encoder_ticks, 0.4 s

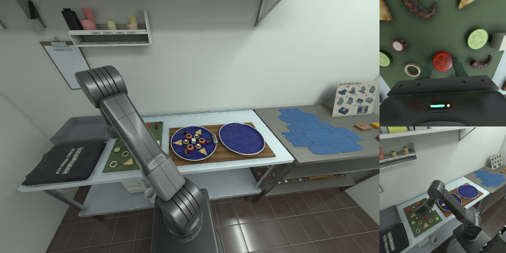R joints -40 51 89 0 40 40, 483 273 24, 0 0 -100, 0 -100 0, 50. Torso joints 520. Base. Head -7 42. Camera -85 -8 718, 74 -9 -67, -12 -99 0
1589,2634,3057,2046,2499,2508,50,520,0,0,2048,1970,2526

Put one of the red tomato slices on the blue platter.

1590,2603,3060,2046,2527,2507,48,520,0,0,2048,1971,2526
